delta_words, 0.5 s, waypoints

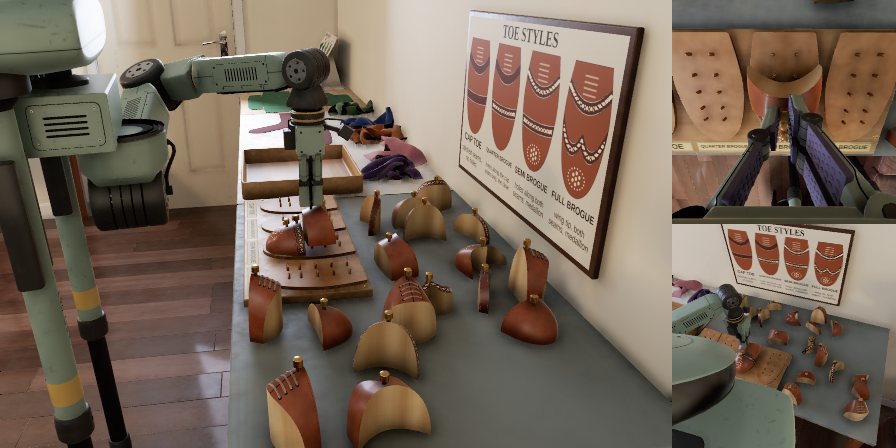R -56 383 1054, 0 100 0, 14 0 -99, 9. Base. Camera 1312, -1 39 92, 100 1 0

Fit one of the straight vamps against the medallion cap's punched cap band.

R left 3 down 3 near 1 cw 1 close 9 B500500500
